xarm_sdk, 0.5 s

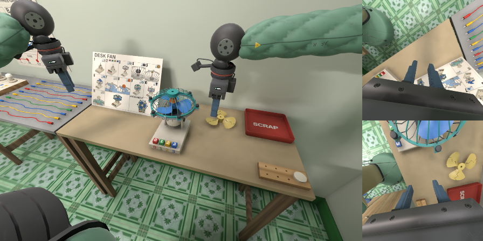R 575 74 205, 0 0 -100, 100 5 0, 50. L 459 603 247, 0 0 -100, 65 76 0, 28. Camera 138 36 510, 71 27 -65, 36 -93 0
right.set_servo_cartesian([574.7, 74.5, 204.8, 179.7, -0.2, 92.9])
right.set_gripper_position(389)
left.set_servo_cartesian([458.9, 603.2, 247.0, -180.0, 0.2, 139.5])
left.set_gripper_position(219)

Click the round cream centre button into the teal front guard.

right.set_servo_cartesian([558.4, -60.9, 159.9, 179.9, 0.2, 91.6])
left.set_servo_cartesian([458.6, 603.2, 246.9, -180.0, 0.3, 139.5])
